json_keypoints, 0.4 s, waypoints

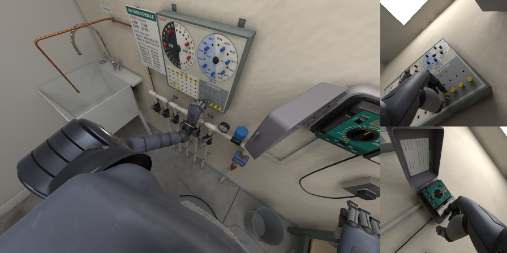R 384 -310 1084, 94 -13 -32, 35 31 88, 11, tips 15 28 125, 16 64 125, 6 44 75, -10 40 66, -21 39 60. L 571 266 1014, 100 -2 0, 0 0 -100, 2, tips 15 -34 124, 16 -58 126, 6 -43 74, -10 -40 66, -22 -39 59. Base. Head 36 55. Camera 108 42 1517, 46 34 -82, 59 -81 0
{"right": {"points": [271.7, -295.0, 1123.0, 379.0, -314.9, 1070.7, 389.6, -305.2, 1097.8], "thumb": [15.0, 28.4, 124.7], "index": [15.5, 64.3, 125.0], "middle": [6.2, 44.0, 74.7], "ring": [-9.7, 40.2, 66.3], "little": [-21.3, 39.2, 59.7]}, "left": {"points": [450.8, 268.7, 1013.9, 570.8, 266.4, 1003.1, 570.8, 266.5, 1025.1], "thumb": [15.0, -33.6, 124.5], "index": [15.8, -57.6, 126.0], "middle": [6.4, -43.5, 73.9], "ring": [-10.1, -40.3, 65.9], "little": [-21.7, -39.1, 59.4]}, "base": [0.0, 0.0, 0.000], "head": [0.627, 0.961]}

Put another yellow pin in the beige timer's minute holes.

{"right": {"points": [271.8, -294.9, 1122.9, 379.1, -314.8, 1070.7, 389.7, -305.2, 1097.7], "thumb": [15.6, 28.6, 124.2], "index": [15.3, 64.7, 125.0], "middle": [6.1, 44.0, 74.6], "ring": [-9.7, 40.3, 66.8], "little": [-21.1, 39.9, 59.5]}, "left": {"points": [441.0, 269.2, 1013.7, 561.0, 267.0, 1003.8, 561.0, 267.0, 1023.8], "thumb": [17.0, -47.6, 120.5], "index": [17.8, -47.6, 122.0], "middle": [6.4, -43.6, 68.6], "ring": [-10.1, -40.3, 60.7], "little": [-20.5, -40.1, 55.9]}}
